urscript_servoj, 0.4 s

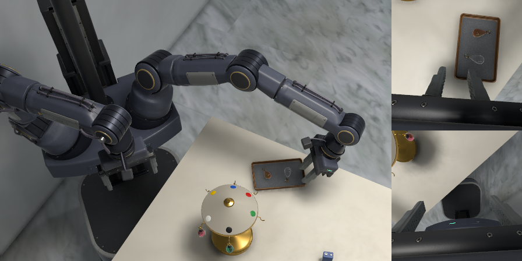R joints -33 34 9 70 -20 90 43, 446 15 299, 0 0 -100, 0 -100 0, 110. L joints 32 55 -11 38 9 98 35, 508 490 79, -14 -44 -89, -95 30 -1, 36. Torso joints 472. Camera 1185 19 1424, -58 14 -81, 36 93 -10
servoj([-0.5837, 0.5874, 0.1484, 1.2242, -0.3443, 1.5732, 0.7577]) # right
rq_move(0) # right
servoj([0.5628, 0.9521, -0.1923, 0.6617, 0.1576, 1.7097, 0.6029]) # left
rq_move(171) # left
set_torso([0.472])

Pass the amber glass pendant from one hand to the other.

servoj([-0.5836, 0.5881, 0.1484, 1.2231, -0.3438, 1.5744, 0.7575]) # right
servoj([0.5673, 0.9772, -0.1918, 0.6294, 0.1550, 1.7332, 0.5915]) # left
